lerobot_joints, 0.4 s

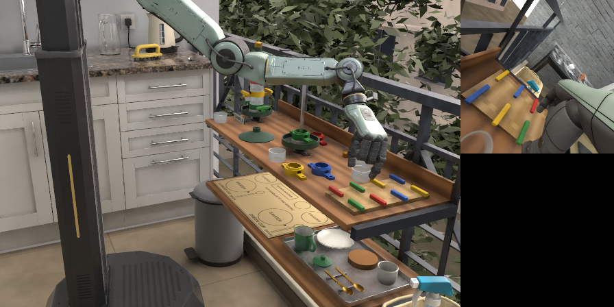R joints 26 44 47 -35 -76 52, 671 -412 77, -17 -4 -98, 21 -98 0, 43, tips 19 13 149, 20 99 150, 8 53 89, -13 48 80. Torso joints 665. Base. Camera 78 -1511 570, 19 91 -36, 98 -20 1
{"j1.pos": 26.2, "j2.pos": 44.2, "j3.pos": 47.3, "j4.pos": -35.0, "j5.pos": -75.9, "j6.pos": 52.0, "grip.pos": 38, "thumb_x.pos": 19.4, "thumb_y.pos": 13.3, "thumb_z.pos": 148.8, "index_x.pos": 19.6, "index_y.pos": 99.0, "index_z.pos": 150.0, "middle_x.pos": 7.9, "middle_y.pos": 52.5, "middle_z.pos": 89.4, "ring_x.pos": -13.3, "ring_y.pos": 48.4, "ring_z.pos": 79.5, "t1.pos": 664.7, "forward.pos": 0.0, "left.pos": 0.0, "turn_left.pos": 0.0}

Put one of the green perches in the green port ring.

{"j1.pos": 26.4, "j2.pos": 43.7, "j3.pos": 46.2, "j4.pos": -35.2, "j5.pos": -74.4, "j6.pos": 52.8, "grip.pos": 38, "thumb_x.pos": 19.4, "thumb_y.pos": 13.5, "thumb_z.pos": 148.8, "index_x.pos": 19.6, "index_y.pos": 98.7, "index_z.pos": 150.0, "middle_x.pos": 7.9, "middle_y.pos": 52.2, "middle_z.pos": 89.0, "ring_x.pos": -13.3, "ring_y.pos": 48.4, "ring_z.pos": 79.6, "t1.pos": 664.7, "forward.pos": 0.0, "left.pos": 0.0, "turn_left.pos": 0.0}
